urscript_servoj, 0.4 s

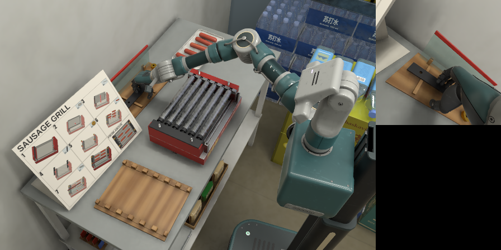R joints 95 46 -123 69 -116 33 -120, 715 -343 33, 10 -2 -100, 97 -23 10, 46, tips 15 17 125, 20 77 125, 5 80 125, -13 77 122, -28 79 109. Torso joints 623. Base. Camera 215 621 1196, 18 -58 -79, -95 -30 1
servoj([1.6555, 0.8064, -2.1432, 1.2005, -2.0250, 0.5724, -2.0898])
rq_move(132)
set_thumb([0.015, 0.017, 0.125])
set_index([0.020, 0.077, 0.125])
set_middle([0.005, 0.080, 0.125])
set_ring([-0.013, 0.077, 0.122])
set_little([-0.028, 0.079, 0.109])
set_torso([0.623])
set_base([0.000, 0.000, 0.0000])

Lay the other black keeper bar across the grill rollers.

servoj([1.6682, 0.7752, -2.1215, 1.1114, -1.8079, 0.6075, -2.3223])
rq_move(138)
set_index([0.021, 0.077, 0.125])
set_middle([0.004, 0.075, 0.125])
set_little([-0.028, 0.078, 0.109])
set_base([0.000, 0.000, -0.0003])
